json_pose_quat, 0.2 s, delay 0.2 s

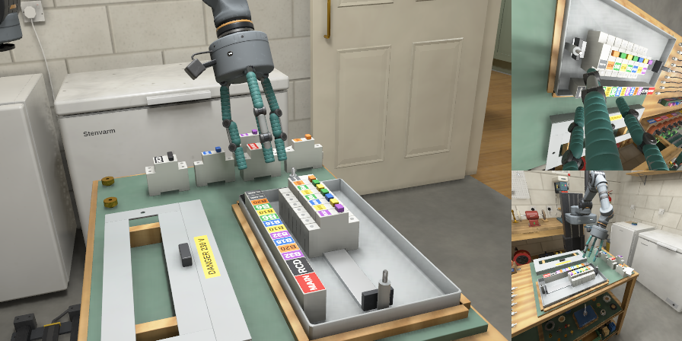R 630 -165 125, 7 -43 -90, 84 -46 28, 66. Base. Camera 440 -895 428, 21 89 -40, 97 -25 -5
{"arm": {"position": [0.630, -0.165, 0.125], "rotation": [0.211, 0.850, 0.477, -0.077], "gripper": 0.066}, "base": [0.000, 0.000, 0.000]}

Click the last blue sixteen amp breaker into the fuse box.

{"arm": {"position": [0.595, -0.074, 0.124], "rotation": [0.205, 0.848, 0.482, -0.077]}}
